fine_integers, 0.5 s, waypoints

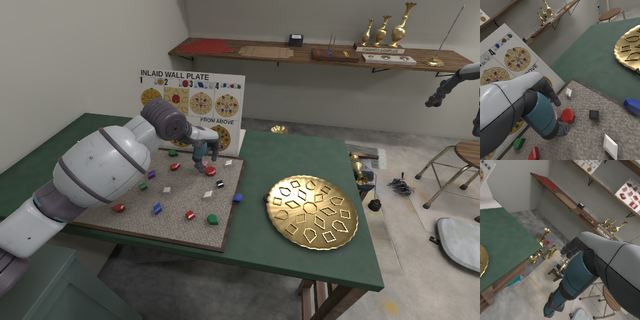R 643 -613 1140, 0 0 -100, 100 0 0, 119, tips 21 -13 152, 30 130 154, 6 130 155. L 771 39 920, 0 1 -100, -79 61 1, 28, tips 21 -24 153, 22 -91 155, 9 -54 93. Base. Camera 206 -9 1433, 74 -8 -67, -11 -99 0
64337,-61272,114007,22210,22207,-11,11900,2133,-1349,15194,2992,12958,15361,577,13025,15452,77123,3941,91983,-13837,28184,210,2792,2125,-2441,15340,2171,-9124,15490,864,-5422,9322,0,0,0

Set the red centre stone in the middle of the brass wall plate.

64323,-61278,114019,22214,22209,-6,11900,2126,-1344,15195,2996,12954,15362,572,13022,15453,77054,3653,89256,-13466,28361,210,2821,2146,-2489,15342,2209,-9100,15489,860,-5468,9318,1,0,0
